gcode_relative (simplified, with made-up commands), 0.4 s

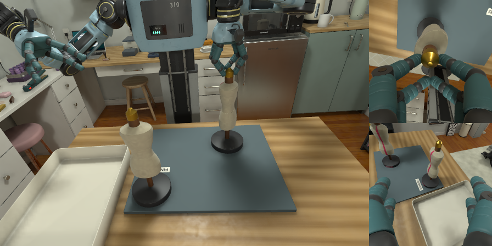R 496 -256 1158, 40 75 -52, 91 -39 13, 112, tips 19 -66 131, 19 66 131, -19 66 131, -19 -66 131. L 414 200 1087, 0 0 -100, 20 -98 0, 19, tips 19 17 131, 19 -18 131, -19 -6 128, -19 7 128. Base. Camera 1032 118 1322, -82 -8 -56, -4 100 -9

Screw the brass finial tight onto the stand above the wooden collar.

T2 G91 G1 X2.3 Y12.5 Z-0.9 A-0.1 B0.1 C-38.6 S4.2
T2 M100 (thumb) 0.1 -1.6 -1.0
T2 M100 (index) 0.0 3.4 -1.9
T2 M100 (middle) 0.0 3.4 -2.1
T2 M100 (ring) 0.0 -2.8 -1.9
